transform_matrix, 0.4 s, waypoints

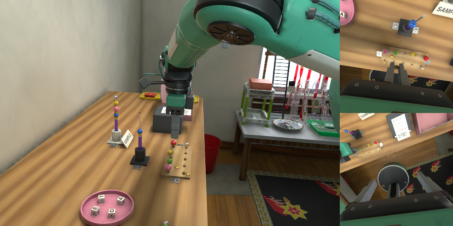R 480 -139 352, 0 0 -100, 0 -100 0, 110. L 579 94 113, 0 -1 -100, 18 -98 1, 12. Base. Camera 413 770 414, 25 -91 -33, -96 -28 5
right matrix: 1.000 -0.001 -0.001 0.480 -0.001 -1.000 -0.004 -0.139 -0.001 0.004 -1.000 0.352; gripper: 0.110
left matrix: 0.984 0.178 -0.004 0.579 0.178 -0.984 -0.006 0.094 -0.005 0.005 -1.000 0.113; gripper: 0.012
base: 0.000 0.000 0.000

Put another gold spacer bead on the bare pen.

right matrix: 1.000 -0.001 0.000 0.480 -0.001 -1.000 -0.004 -0.140 0.000 0.004 -1.000 0.352
left matrix: 0.984 0.178 -0.003 0.679 0.178 -0.984 -0.005 0.097 -0.004 0.005 -1.000 0.193; gripper: 0.008
